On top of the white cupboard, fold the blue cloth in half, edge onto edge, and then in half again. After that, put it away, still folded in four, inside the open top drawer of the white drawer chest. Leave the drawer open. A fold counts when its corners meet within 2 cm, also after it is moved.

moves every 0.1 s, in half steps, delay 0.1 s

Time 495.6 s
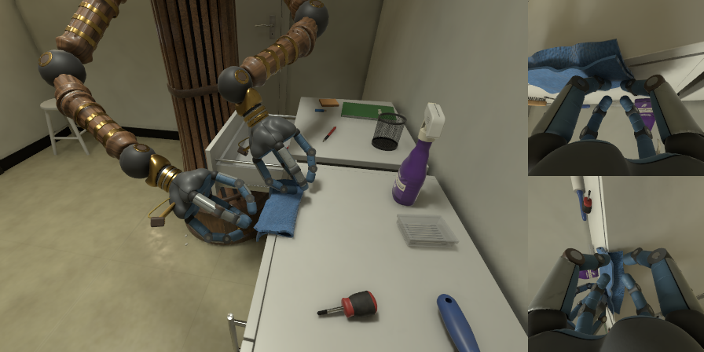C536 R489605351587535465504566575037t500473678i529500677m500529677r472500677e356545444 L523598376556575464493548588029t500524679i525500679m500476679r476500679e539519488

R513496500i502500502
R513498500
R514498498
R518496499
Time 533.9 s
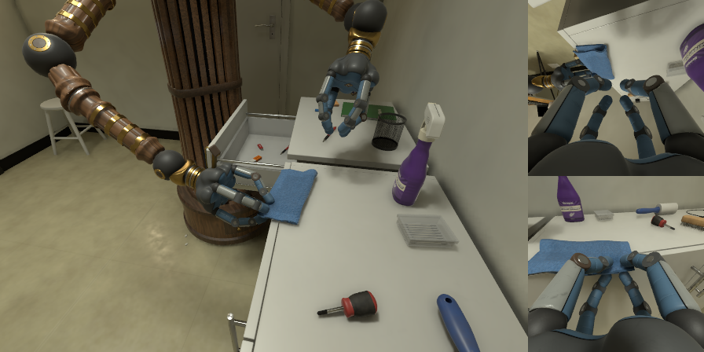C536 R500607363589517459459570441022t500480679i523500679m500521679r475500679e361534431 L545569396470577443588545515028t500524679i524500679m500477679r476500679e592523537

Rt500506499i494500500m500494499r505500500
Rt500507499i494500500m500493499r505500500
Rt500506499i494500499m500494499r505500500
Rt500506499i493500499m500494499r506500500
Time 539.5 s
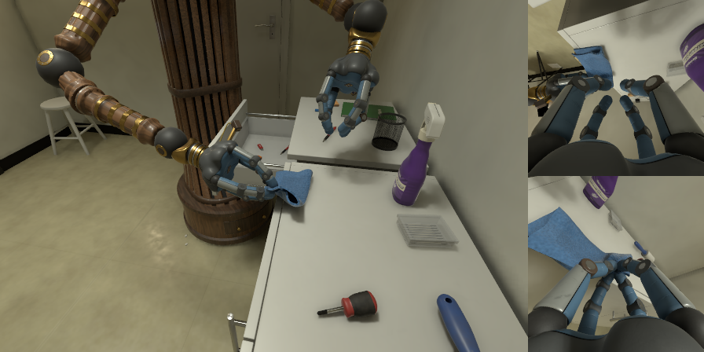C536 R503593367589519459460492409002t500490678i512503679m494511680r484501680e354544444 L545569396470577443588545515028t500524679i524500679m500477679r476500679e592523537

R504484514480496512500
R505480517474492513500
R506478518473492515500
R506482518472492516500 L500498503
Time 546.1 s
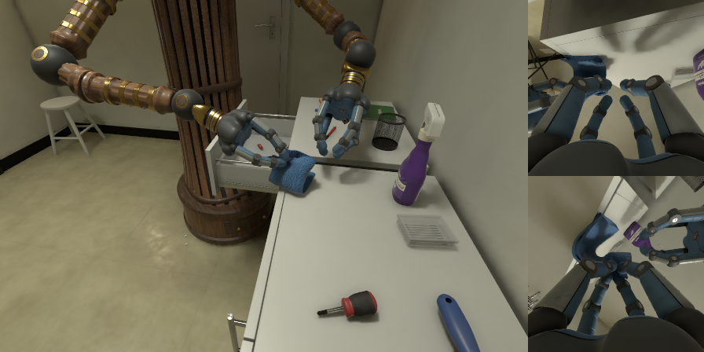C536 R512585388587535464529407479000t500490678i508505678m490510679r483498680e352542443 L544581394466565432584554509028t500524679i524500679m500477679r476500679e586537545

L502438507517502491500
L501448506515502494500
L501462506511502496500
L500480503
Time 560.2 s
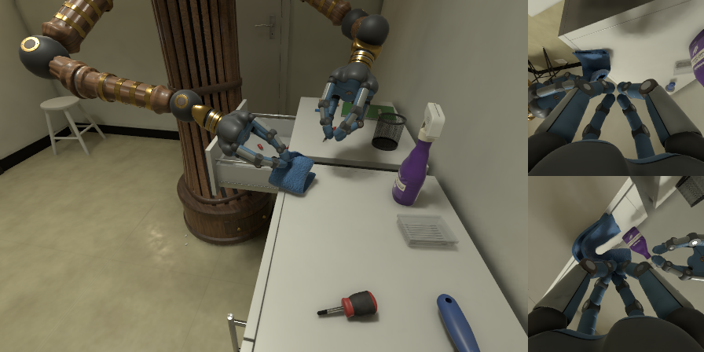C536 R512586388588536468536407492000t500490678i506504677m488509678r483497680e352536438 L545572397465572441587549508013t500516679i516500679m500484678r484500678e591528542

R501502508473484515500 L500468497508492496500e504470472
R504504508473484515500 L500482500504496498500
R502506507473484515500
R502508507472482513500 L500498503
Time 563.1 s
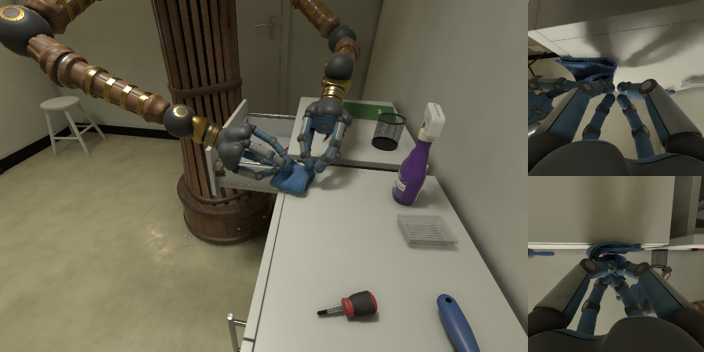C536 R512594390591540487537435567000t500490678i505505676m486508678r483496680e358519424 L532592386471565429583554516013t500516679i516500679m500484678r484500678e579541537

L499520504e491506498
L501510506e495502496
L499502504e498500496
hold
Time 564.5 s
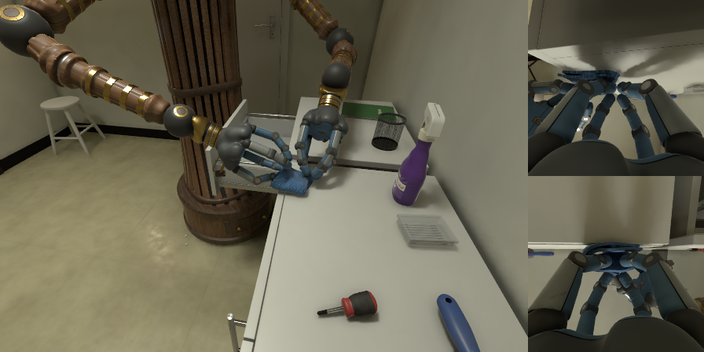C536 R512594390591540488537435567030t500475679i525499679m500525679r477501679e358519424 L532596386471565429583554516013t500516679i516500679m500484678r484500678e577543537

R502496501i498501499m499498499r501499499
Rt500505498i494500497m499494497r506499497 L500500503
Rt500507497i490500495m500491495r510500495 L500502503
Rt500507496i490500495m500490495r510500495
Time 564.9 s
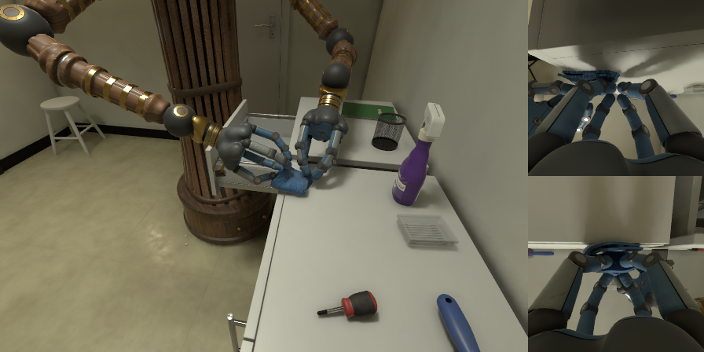C536 R513593390591540488537436567025t500478678i522500678m500522678r478500678e358518424 L532596386471565429583554516013t500516679i516500679m500484678r484500678e577543537

R500496503t500504498i494500497m500494497r506500497 L500500503i502501501
Ri498500499m500498499r503500499
R500496503t500501500i499500500
Rm500499500r502500500
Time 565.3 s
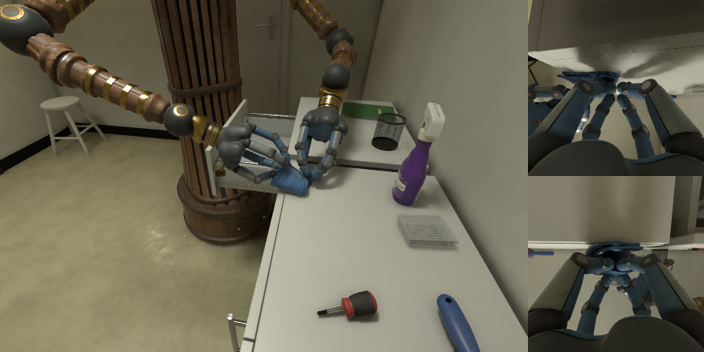C536 R513593390591540488537435567014t500482676i516500675m500516675r484500675e358518424 L532596386471565429583554516013t500516679i516500679m500484678r484500678e577544537

Rt500501500i500500501m500500501r501500500
Rt500500501i501500501m500501501r500499500
Ri502500501m500502501r499499501
Rt500499500i502500501m500502501
Rt500499500i502500501m500502501r499500501
Ri502500501m500502501
Ri502500501r499500501 Li503502502
Rt500500501
Rm500501501r499500501
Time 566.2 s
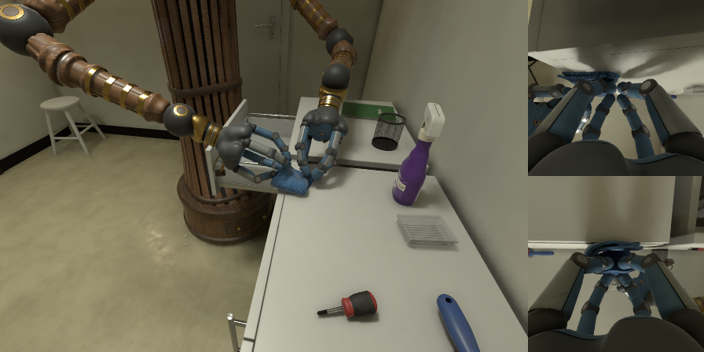C536 R513593390591540488537436567020t500480679i519500677m500520678r481500678e358518424 L532596386471565429583554516013t500516679i516500679m500484678r484500678e577544537

Ri501500501
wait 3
R498498503
R496496505t500498500i502500500m500502500r498499500
R493496505t500495500i505500500m500505500r495499500
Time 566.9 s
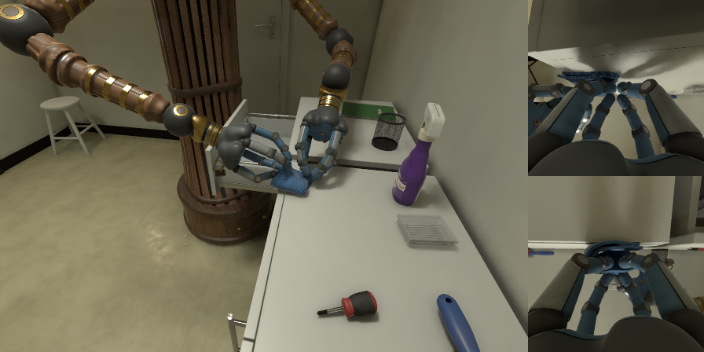C536 R512593390591540488537435567021t500480679i521500678m500521678r480501678e358518424 L532596386471565429583554516013t500516679i516500679m500484678r484500678e577543537

R493496505t500494500i506500500m500506500r493500500
R491496505
R488498506m500502501 Li503502500
R485498506500502500500t500499500
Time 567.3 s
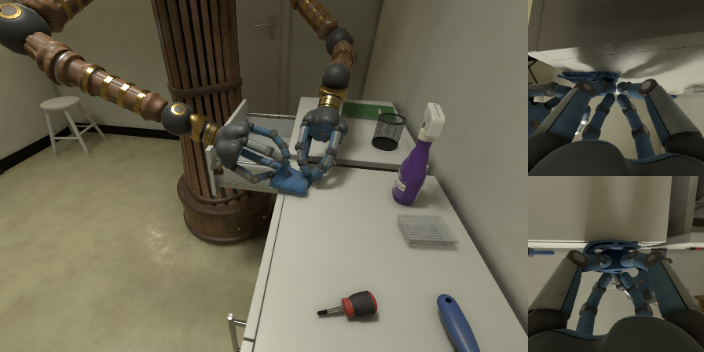C536 R511593391591540487537435567032t500474679i526500678m500526678r474500678e356518424 L532596386471565429583554516013t500516679i516500679m500484678r484500678e577543537

R484498510
R481500511500502500500
R480500510 Li503502502
R479500511500504500500
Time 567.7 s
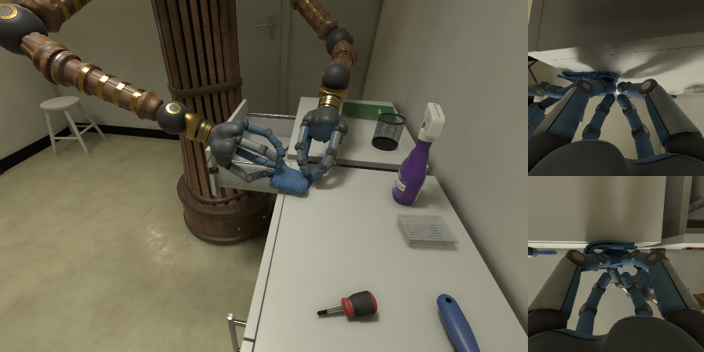C536 R507593392591540486538435566034t500473679i527500678m500527679r473500678e353518426 L532596386471565429583554516013t500516679i517500678m500484678r484500678e577544537

R476502511
R476504514500506500500 Li502501502
R476506511500508500500
R480508512500508500500
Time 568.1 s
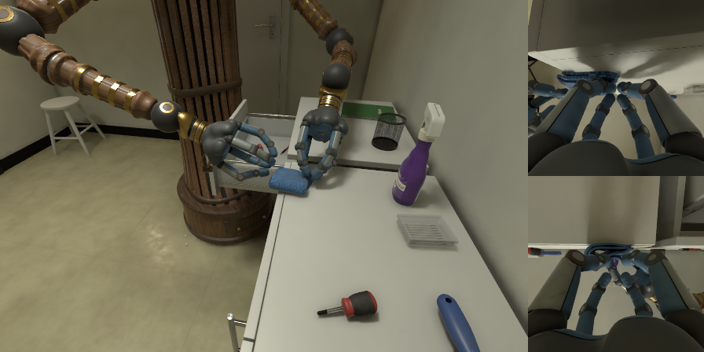C536 R502594394590540483541435565034t500473679i527500678m500527679r473500678e347520430 L532596386471565429583554516013t500516679i517500679m500484678r484500678e577543538

R483508509500508500500
R492504507498506499500
hold
R500498503500500500500
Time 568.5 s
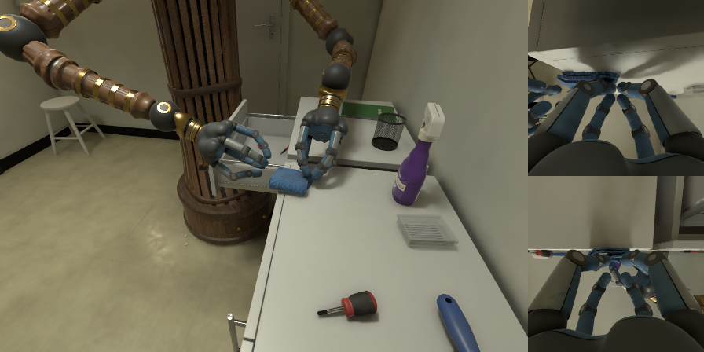C536 R498595395589539478544435562034t500473679i527500678m500527679r473500678e343525436 L532596386471565429583554516013t500516679i516500679m500484678r484500678e577543537

hold
R500496503
R499480502500502500500
R498466499500504500500 Li503502500
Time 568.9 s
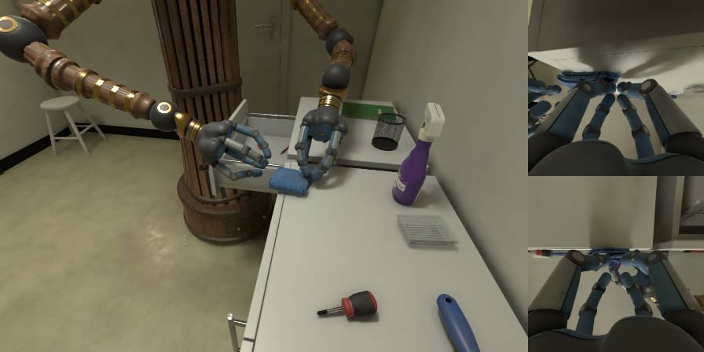C536 R498595396589539478544435562034t500473679i527500678m500527679r473500678e343525436 L532596386471565429583554516013t500516679i516500679m500484678r484500678e577543537

R497462500500504500500
R500466503500504500500
R500480503
hold
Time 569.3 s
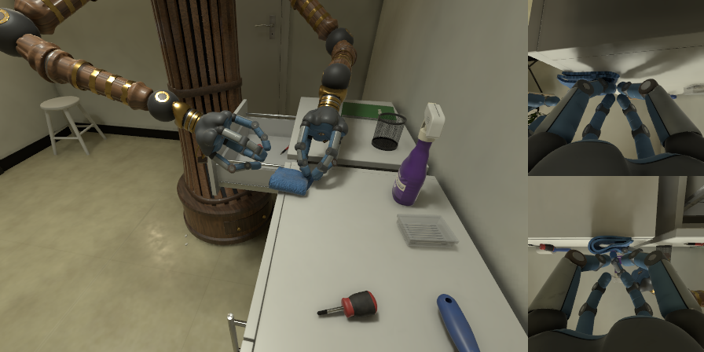C536 R498588395589539475546435561034t500473679i527500678m500527679r473500678e341520435 L532596386471565429583554516013t500516679i516500678m500484678r484500678e577543537

R500498503 Li503501502
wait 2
L500496503
L500494503
L500490503
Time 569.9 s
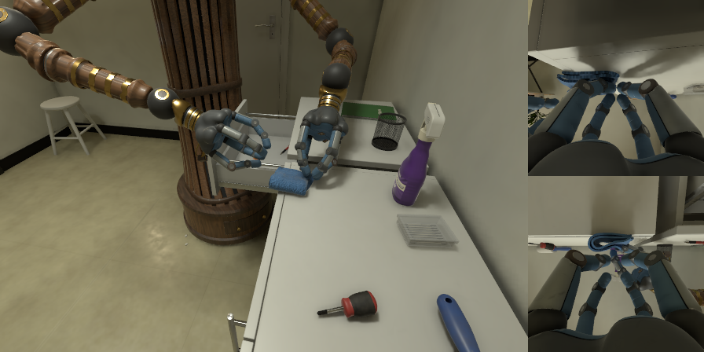C536 R498587395589539475546435561034t500473679i527500678m500527679r473500678e341520435 L532596386471565429583554516013t500516679i517500679m500484678r484500678e577543537

L500486503
L500482503
L502478501i500500501
L503474502i498499499
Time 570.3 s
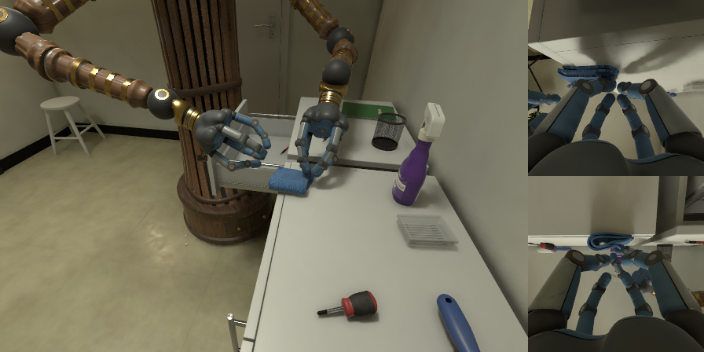C536 R498587395589539475546435561034t500473679i527500678m500527679r473500678e341520435 L532593386471565429583554516013t500516679i519501680m500484678r484500678e577543538

L508470503
L518466506
L527462511
L532456515503502500500
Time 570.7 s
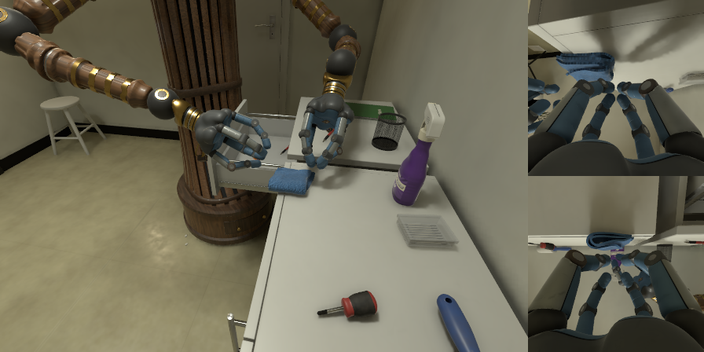C536 R498587395589539475546435561034t500473679i527500678m500527679r473500678e341520435 L535587387472565429583554516013t500516679i517500679m500484678r484500678e580541538

L532448518507504498500e534456499
L531442522509508495500e538444494
L525444527513510493500e534440489
L520450526515510494500
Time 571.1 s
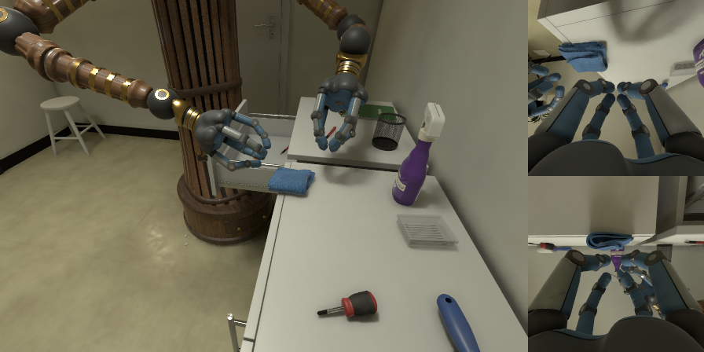C536 R498587395589539475546435561034t500473679i527500678m500527679r473500678e341520435 L541576391471569434585551516013t500516679i517500679m500484678r484500678e587532539

L518456522514508496500
L514464518511508496500
L509474515507506498500
L505486509
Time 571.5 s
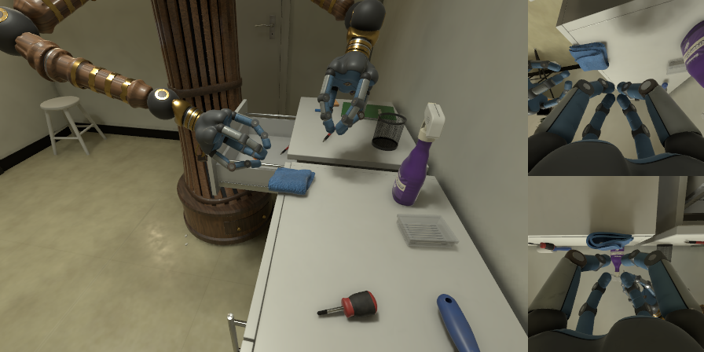C536 R498587395589539475546435561034t500473679i527500678m500527679r473500678e341520435 L545567395470576442588546515013t500516679i517500679m500484678r484500678e592522537

hold
hold
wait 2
R488506503498500499500 L491504498501510498500
R475516503498498496500 L482510494502522497500
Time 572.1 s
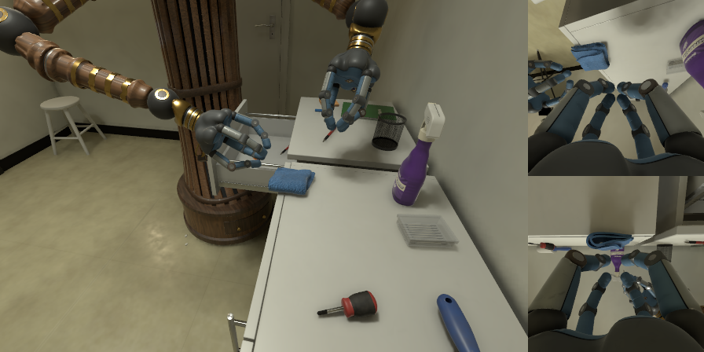C536 R498587395589539475546435561034t500473679i527500678m500527679r473500678e341520435 L545566396470576443588546515013t500516679i517500679m500484678r484500678e593521537

R469526501498498493500 L477512490504528495500
R470532499497498490500 L476514489504532495500
R481538498497496488500 L473516489504534495500
R492542497497494488500 L475516490504534495500e475482447
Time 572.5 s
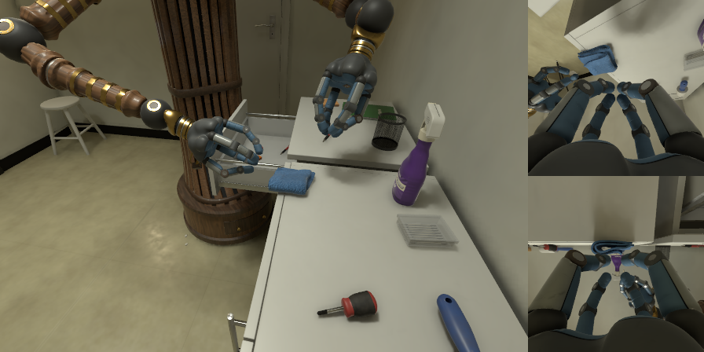C536 R492593395591534476542434562034t500473679i527500678m500527679r473500678e337528444 L540570394461579452590543498013t500516679i517500679m500484678r484500678e590518530

R501544496497494488500 L475514490504532495500e474480446
R502542494497496488500 L475514490504532495500
R502534497497496490500 L472516491504534495500
R501522498498498493500 L472516491504534495500
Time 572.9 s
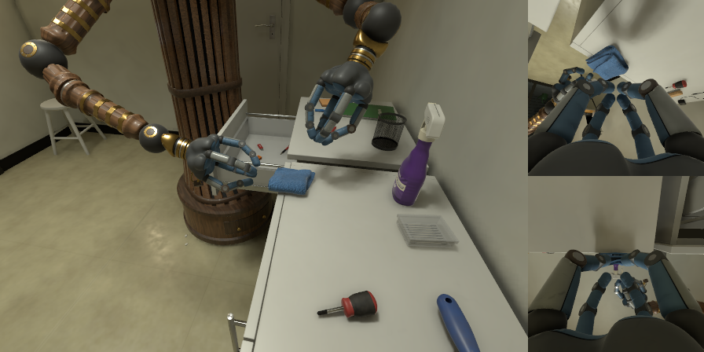C536 R491602393595525479532432565034t500473679i527500678m500526679r473500678e340542453 L534574391454582466588540476013t500516679i517500679m500484678r484500678e584515519

R500510500 L473514489504532495500
R500502503 L471516488504530495500
R500498503500500500500 L467526490504524495500
L463536492502518497500
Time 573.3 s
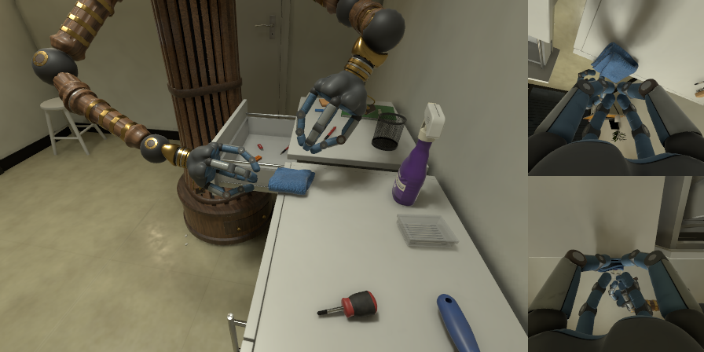C536 R491606393596521480530431566034t500473679i527500678m500526679r473500678e342546456 L528578389449584481581538455013t500516679i517500679m500484678r484500678e574512507

L463546492e458506467
L465550493
L477550497
L487546500
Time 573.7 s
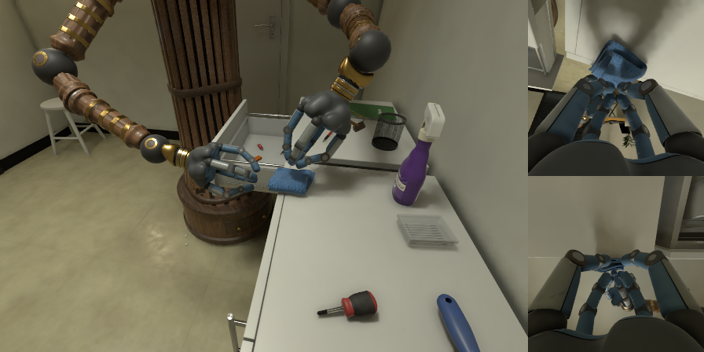C536 R491606393596521480529431566034t500473679i527500678m500527679r473500678e342546456 L519588387449585486577538449013t500516679i517500679m500484678r484500678e566514500

L495536503
L498524503
L500510503498500499500
L500504503
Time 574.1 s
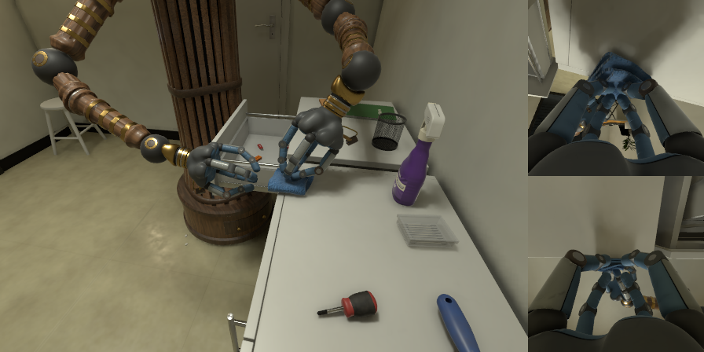C536 R491606393596521480529431566034t500473679i527500678m500527679r473500678e342546456 L518596386449585486577538449012t500516679i517500679m500484678r484500678e562518499

L498502503500498500500
L496500505500494500500t500501501
L496500505500492500500
L493500505500492500500i501501501
